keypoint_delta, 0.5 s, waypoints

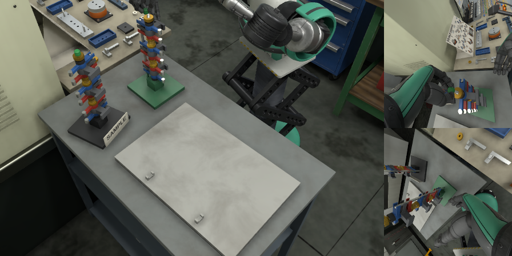R -140 832 1262, 51 17 -84, -42 90 -8, 96, tips 15 -12 123, 21 106 124, 4 106 125, -13 107 122, -28 104 102. L -159 706 1085, 0 100 1, 98 0 -18, 10, tips 15 -33 125, 24 -59 125, 6 -58 126, -10 -43 56, -22 -42 51. Base. Camera 1079, -1 77 63, 100 1 0

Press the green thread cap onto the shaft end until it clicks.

R500500500t500500500r500500500l500500500 L506511505489499500510499496t499490497i499502499m500508496r500500500l500500500 B500500500
